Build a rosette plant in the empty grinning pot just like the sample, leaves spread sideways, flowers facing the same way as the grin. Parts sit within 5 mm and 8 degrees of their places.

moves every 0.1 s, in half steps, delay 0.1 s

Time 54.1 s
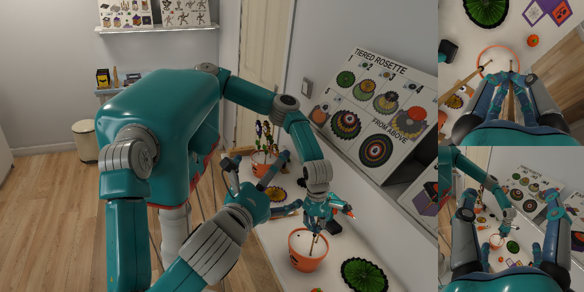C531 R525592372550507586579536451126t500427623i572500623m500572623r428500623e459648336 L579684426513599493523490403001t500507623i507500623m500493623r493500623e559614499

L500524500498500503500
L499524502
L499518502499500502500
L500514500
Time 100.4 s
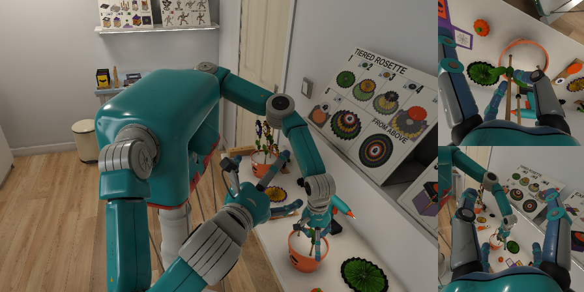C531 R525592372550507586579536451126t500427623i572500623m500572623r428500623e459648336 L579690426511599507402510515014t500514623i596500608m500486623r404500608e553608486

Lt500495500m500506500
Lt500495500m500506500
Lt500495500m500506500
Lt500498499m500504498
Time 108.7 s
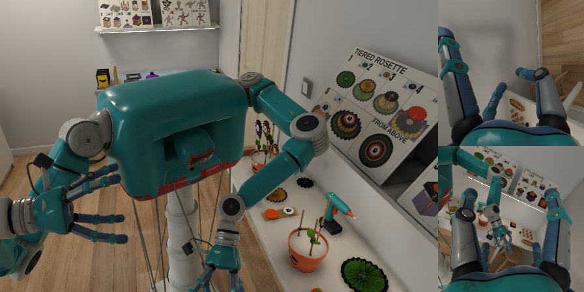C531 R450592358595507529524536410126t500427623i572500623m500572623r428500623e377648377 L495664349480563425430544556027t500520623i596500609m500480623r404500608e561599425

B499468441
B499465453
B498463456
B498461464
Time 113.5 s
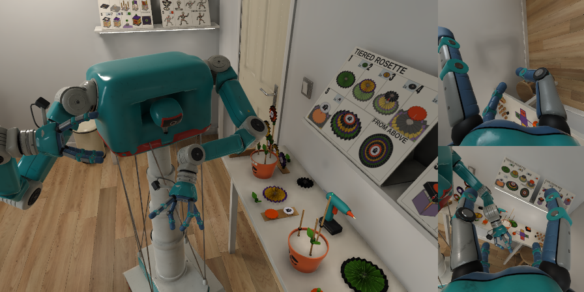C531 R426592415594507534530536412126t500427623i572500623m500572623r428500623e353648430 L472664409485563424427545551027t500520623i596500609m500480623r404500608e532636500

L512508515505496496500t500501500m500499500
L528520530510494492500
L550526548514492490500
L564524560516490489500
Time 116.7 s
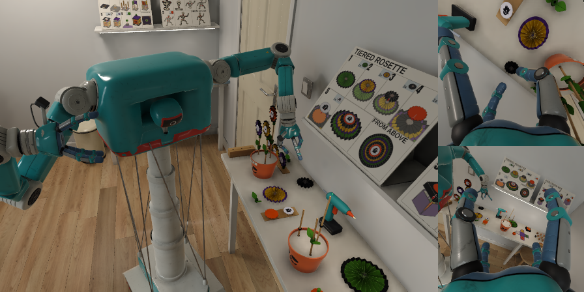C531 R426592415594507535530536412126t500427623i572500623m500572623r428500623e353648430 L582676535520598497404519478028t500521623i596500609m500479623r404500608e568589601

L537530595503480507500
L534534595503480507500
L529540595500482507500
L528542594500484507500
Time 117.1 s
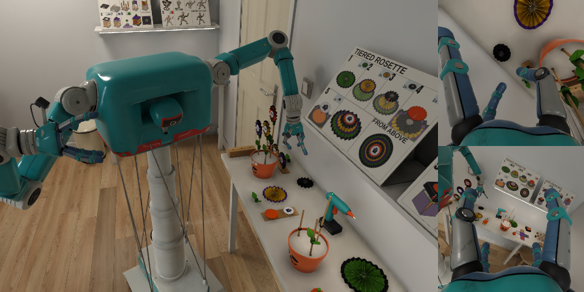C531 R426592415594507534530536412126t500427623i572500623m500572623r428500623e353648430 L590684556515599501408514465028t500521623i596500609m500479623r404500608e564579603

L523546593500484507500
L522550592498484506500
L517554589498484506500
L514558590498484506500
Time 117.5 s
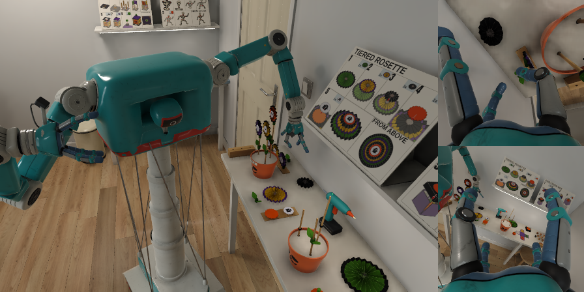C531 R426592415594507534530536412126t500427623i572500623m500572623r428500623e353648430 L594694573510599502411510455028t500521623i596500609m500479623r404500608e563580604

L510564585498486506500
L508568581498488506500
L505570570498490503500
L503568559499492502500
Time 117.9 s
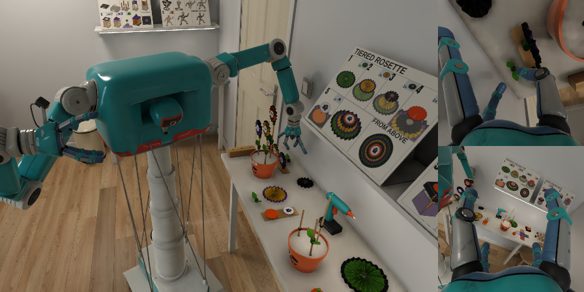C531 R426592416594507534530536412126t500427623i572500623m500572623r428500623e353648430 L596708591505600501416505446028t500521623i596500609m500479623r404500608e564589607

R500498500 L499556542501494503500
L500538526499496502500
L500518512
hold
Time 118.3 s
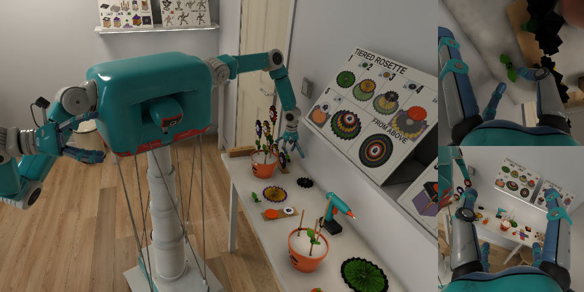C531 R427592415594507534530536412126t500427623i572500623m500572623r428500623e353648430 L596719599504600500418503443028t500521623i596500609m500479623r404500608e562601611

L500498500
hold
hold
hold
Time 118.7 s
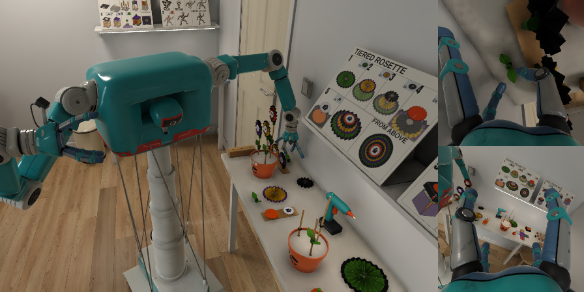C531 R426592415594507534530536412126t500427623i572500623m500572623r428500623e353648430 L596719599504600500418503443028t500521623i596500609m500479623r404500608e562602611

hold
hold
L503512502
L508528503
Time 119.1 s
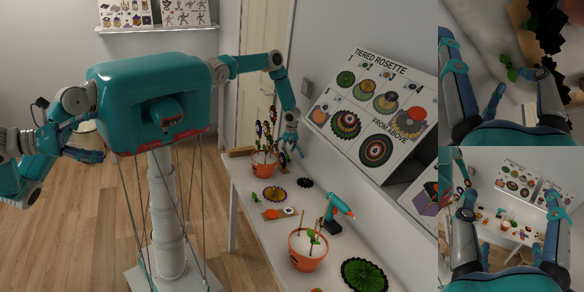C531 R426592415594507534530536412126t500427623i572500623m500572623r428500623e353648430 L596720599504600500418504443028t500521623i596500609m500479623r404500608e562602611

L508534503501500503500
L508530503
L503528502
L502526501
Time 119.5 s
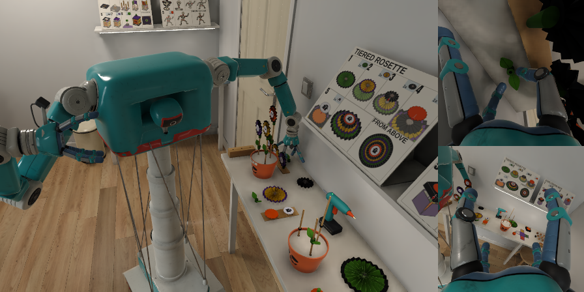C531 R426592415594507534530536412126t500427623i572500623m500572623r428500623e353648430 L598728599503600501418503443028t500521623i596500609m500479623r404500608e562611610

L499524502
L500520500
L500512500
hold
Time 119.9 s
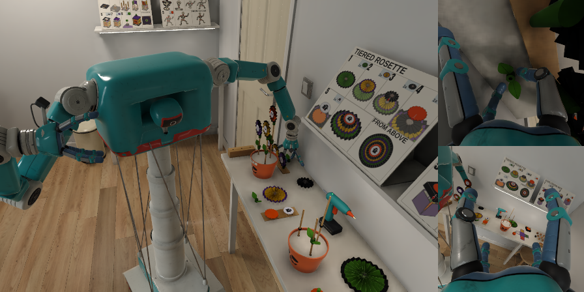C531 R426592415594507534530536412126t500427623i572500623m500572623r428500623e353648430 L598732599503600501418503443028t500521623i596500609m500479623r404500608e561616610

hold
hold
hold
hold
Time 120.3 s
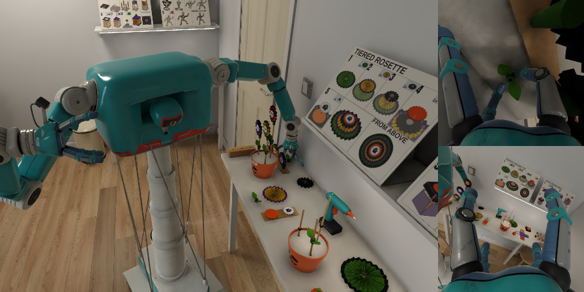C531 R426592415594507534530536412126t500427623i572500623m500572623r428500623e353648430 L598732599503600501418503443028t500521623i596500609m500479623r404500608e561616610

hold
L502504501t500495500m500506500
L502508501
L500506500t500495500m500506500
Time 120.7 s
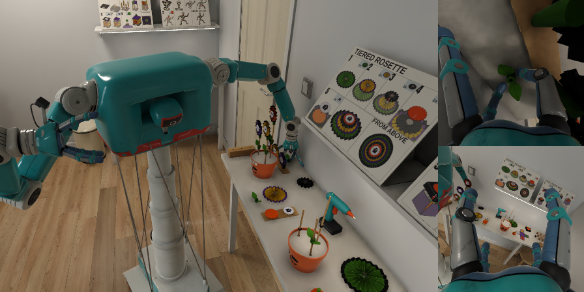C531 R426592415594507534530536412126t500427623i572500623m500572623r428500623e353648430 L598733599503600501418503443022t500517623i596500609m500482624r404500608e561618609

Lt500495500m500506500
Lt500495500m500506500
L499498502t500495500m500506500
Lt500499499m500503498
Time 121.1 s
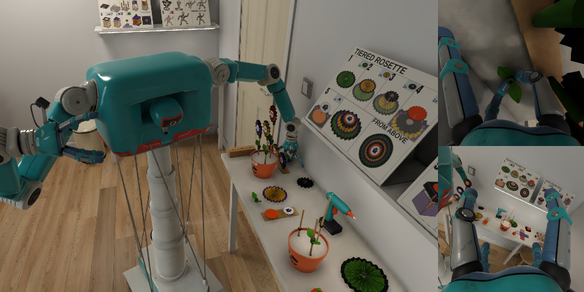C531 R426592415594507534530536412126t500427623i572500623m500572623r428500623e353648430 L598734599503600501418503443013t500513624i596500609m500487624r404500608e561618609

Lt500496497i499500500m500508495r502500502
Lt500492495i496500503m500512493r504500504
Lt500492496i494500505m500510495r505500504
Li494500504r505500504
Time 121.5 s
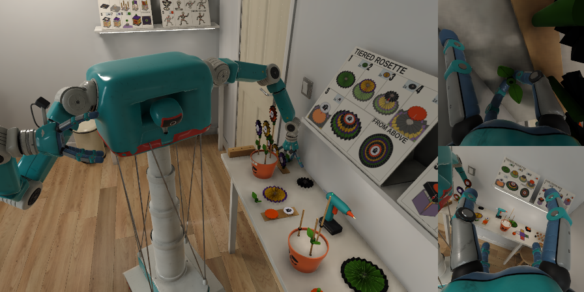C531 R426592415594507534530536412126t500427623i572500623m500572623r428500623e353648430 L598734599503600501418503443010t500512623i590500614m500489623r407500611e561618609

L500498500i496500503r505500504
Lr505500504
Li499500500r506500504
L500498500
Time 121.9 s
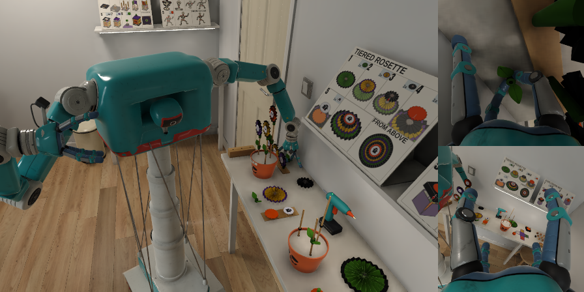C531 R426592415594507534530536412126t500427623i572500623m500572623r428500623e353648430 L598734599503600501418503443010t500512623i584500618m500489623r413500616e561618609

L501498498r505500503
Lr506500503
hold
Lr505500503
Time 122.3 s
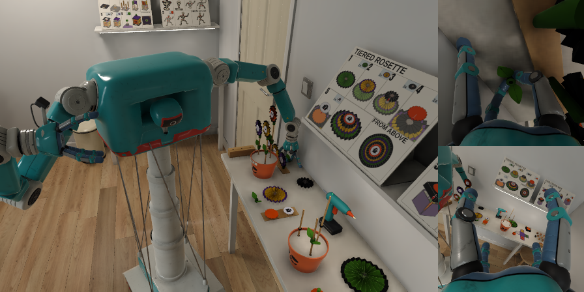C531 R426592415594507534530536412126t500427623i572500623m500572623r428500623e353648430 L598734599503600501418503443010t500512623i581500620m500489623r419500619e561618609

Lr505500503
L499490502
L499476502r502500501
L500464500
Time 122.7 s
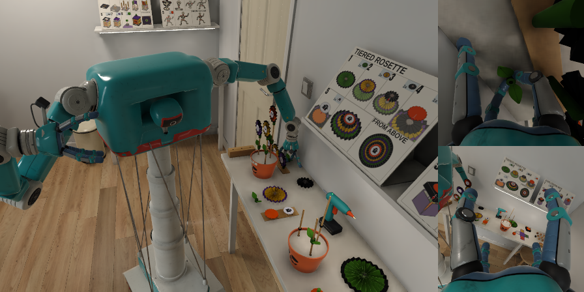C531 R427592415594507534530536412126t500427623i572500623m500572623r428500623e353648430 L598733599503600501418503443010t500512623i581500620m500489623r424500622e561618609

L498458499
L498458499
L497464501
L497478501
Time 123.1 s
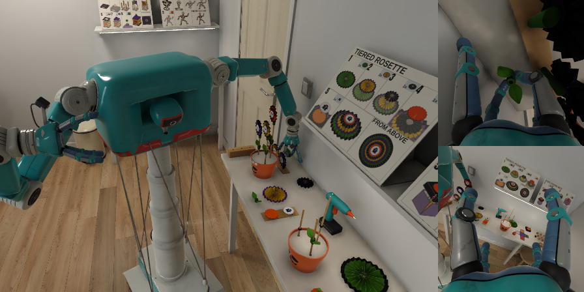C531 R426592415594507534530536412126t500427623i572500623m500572623r428500623e353648430 L598724599503600501418503443010t500512623i581500620m500489623r424500622e562607611

L498490499
hold
hold
L503482488500504500500
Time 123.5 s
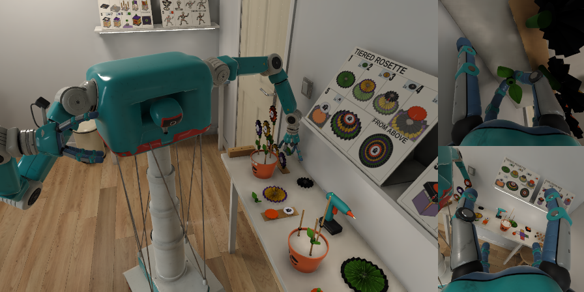C531 R427592415594507534530536412126t500427623i572500623m500572623r428500623e353648430 L598723599503600501418503443010t500512623i581500620m500489623r424500622e562606611

L504462472500508500500
L503444454502512501500
L499432442502516501500
L495426433501518498500
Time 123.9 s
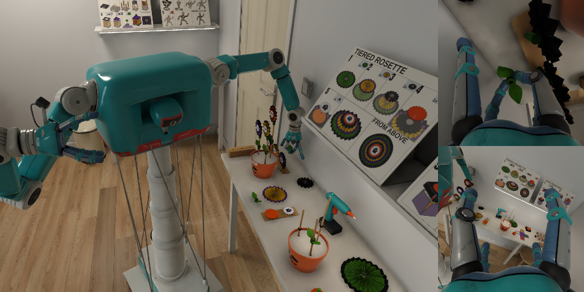C531 R427592415594507534530536412126t500427623i572500623m500572623r428500623e353648430 L599712590503600501413503450010t500512623i581500620m500489623r424500622e564597608

L489426429501518498500
L484430425502518497500
L483432423502516494500
L480436420502516494500
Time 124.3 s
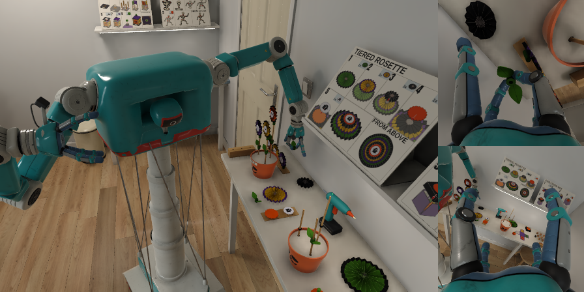C531 R427592415594507534530536412126t500427623i572500623m500572623r428500623e353648430 L596697574506600502408507462010t500512623i581500620m500489623r424500622e564585605

L474440419500514493500
L470444417501514491500
L469448418499512490500
L466452416499510490500
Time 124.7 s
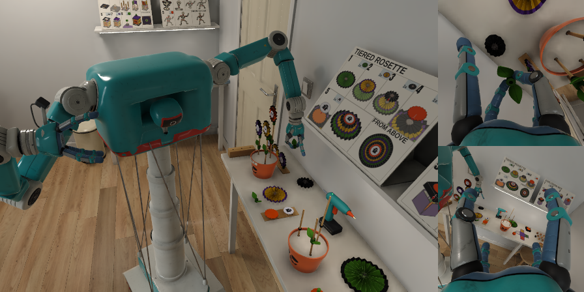C531 R426592415594507534530536412126t500427623i572500623m500572623r428500623e353648430 L590685556513599502405513472010t500512623i581500620m500489623r424500622e564581603

L463456412499510490500
L462462411499510490500
L462466411498508489500
L460470410499504487500
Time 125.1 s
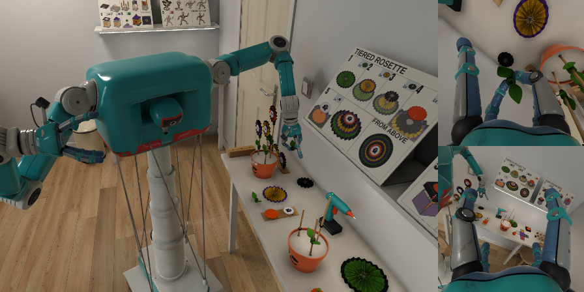C531 R426592415594507534530536412126t500427623i572500623m500572623r428500623e353648430 L582677537521598500405520478010t500512623i581500620m500489623r424500622e568589601

L460474408498502489500e531580451
L461478406498502492500
L463482405498500492500
L465486406497496493500
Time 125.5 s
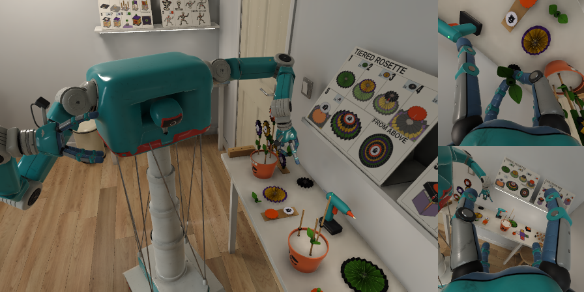C531 R427592415594507534530536412126t500427623i572500623m500572623r428500623e353648430 L574673517528596498406527479010t500512623i581500620m500489623r424500622e574607587

L467490403497494493500
L472494403498492496500
L475494401497490501500
L481496400497488505500
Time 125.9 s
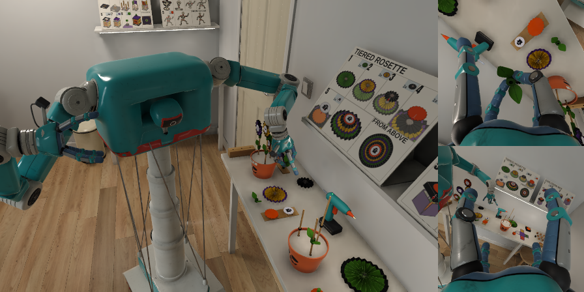C531 R427592415594507534530536412126t500427623i572500623m500572623r428500623e353648430 L568671495531595498408529473010t500512623i581500620m500489623r424500622e576620565

L485500400496488507500
L495502400496484509500
L504502401496482514500
L513502402495480518500
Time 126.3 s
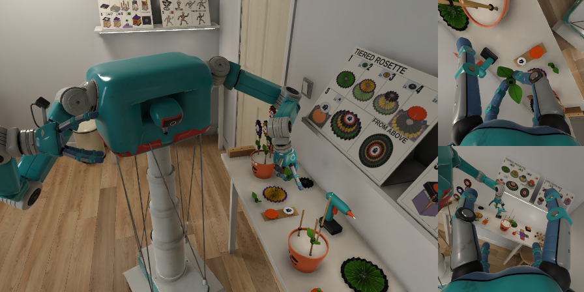C531 R427592415594507534530536412126t500427623i572500623m500572623r428500623e353648430 L567672476525597500410523463010t500512623i581500620m500489623r424500622e573624549

L521500404496478521500
L527500417497480524500
L529500433498482522500
L526498452496486517500
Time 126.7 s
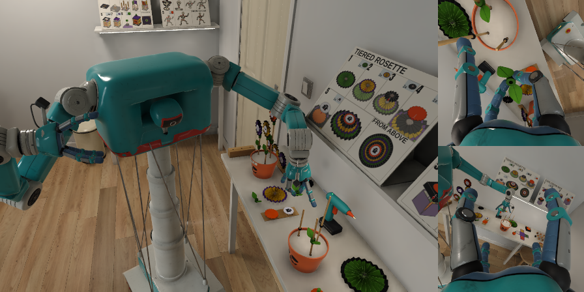C531 R427592415594507534530536412126t500427623i572500623m500572623r428500623e353648430 L572673455506600501415506448010t500512623i581500620m500489623r424500622e566623527

L518498469497492512500
L509498487
L504498498
hold
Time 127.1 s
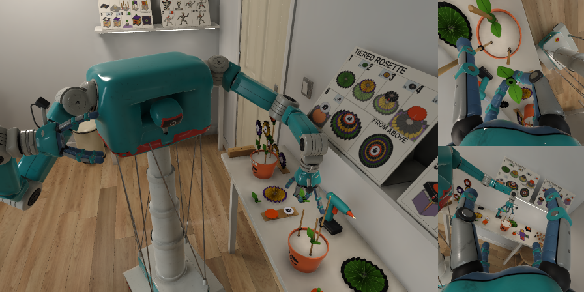C531 R427592415594507534530536412126t500427623i572500623m500572623r428500623e353648430 L574673451501600500416500445010t500512623i581500620m500489623r424500622e564622523

L501496503498498499500
hold
L499498502500500500500
hold
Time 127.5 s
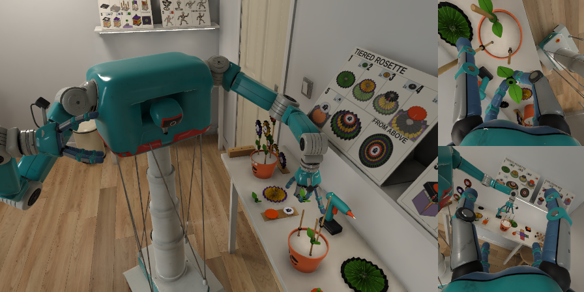C531 R427592415594507535530536412126t500427623i572500623m500572623r428500623e353648430 L574673451501600499417501445010t500512623i581500620m500489623r424500622e565622523

hold
hold
hold
L499496502
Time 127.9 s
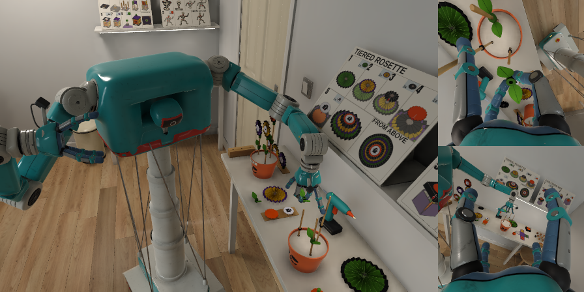C531 R427592415594507535530536412126t500427623i572500623m500572623r428500623e353648430 L574673451501600499417501445010t500512623i581500620m500489623r424500622e565622523

hold
L499496502
hold
hold
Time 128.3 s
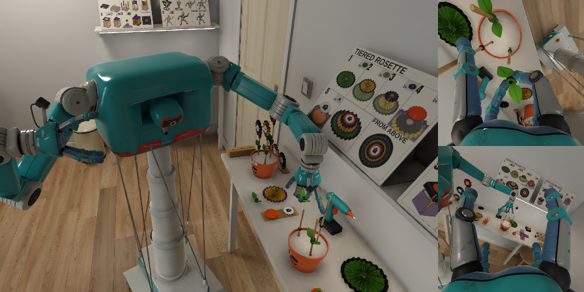C531 R427592415594507534530536412126t500427623i572500623m500572623r428500623e353648430 L574673451501600499417501445010t500512623i581500620m500489623r424500622e565622523

hold
hold
hold
L498498499
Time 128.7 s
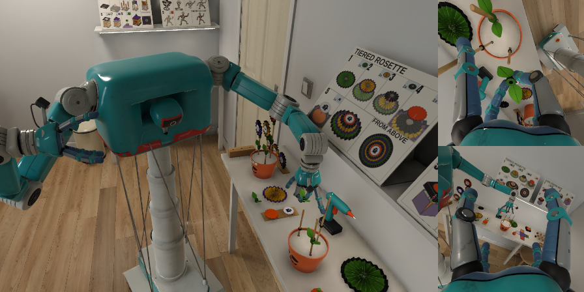C531 R427592415594507534530536412126t500427623i572500623m500572623r428500623e353648430 L574673451501600499417501445010t500512623i581500620m500489623r424500622e565622523

L499502497500498500500
L499506494500496500500
L499506494501496498500
L500506496
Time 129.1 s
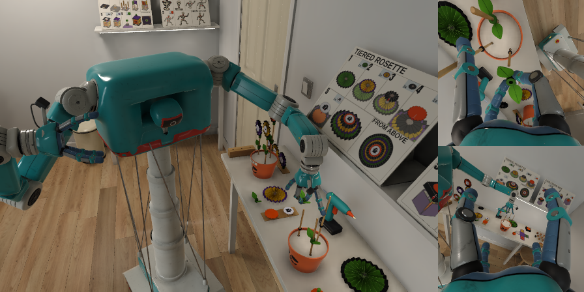C531 R427592415594507534530536412126t500427623i572500623m500572623r428500623e353648430 L574674450501600500418501443010t500512623i581500620m500489623r424500622e564622522

L500506496500498500500
L500506496500496500500
L499506494
L499506494501496498500
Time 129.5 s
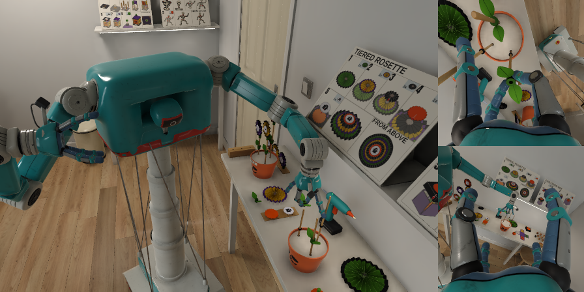C531 R427592415594507534530536412126t500427623i572500623m500572623r428500623e353648430 L574676448501600500419501441010t500512623i581500620m500489623r424500622e562623520

L499506494
L500506496500498500500
L499508497500498500500
L500508500
